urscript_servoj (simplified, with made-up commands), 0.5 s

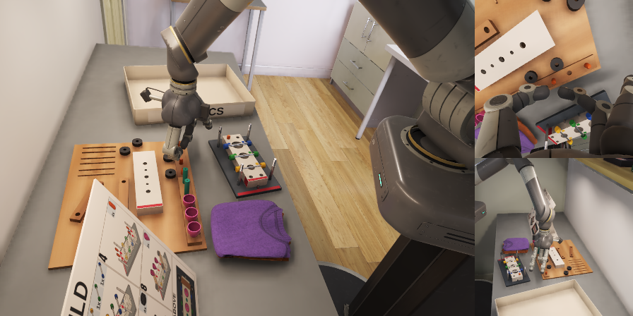R joints -28 52 -44 105 36 53 36, 594 -57 59, 0 0 -100, -5 -100 0, 13, tips 0 -20 158, 30 125 157, 0 17 160, -30 124 157. Torso joints 772. Camera 367 574 588, 10 -77 -62, -96 -23 14
servoj([-0.4843, 0.9029, -0.7681, 1.8297, 0.6318, 0.9193, 0.6205])
rq_move(233)
set_thumb([0.000, -0.020, 0.158])
set_index([0.030, 0.125, 0.157])
set_middle([0.000, 0.017, 0.160])
set_ring([-0.030, 0.124, 0.157])
set_torso([0.772])

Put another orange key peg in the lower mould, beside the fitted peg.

servoj([-0.4718, 0.9150, -0.7523, 1.8287, 0.6529, 0.8985, 0.6098])
rq_move(232)
set_index([0.030, 0.125, 0.156])
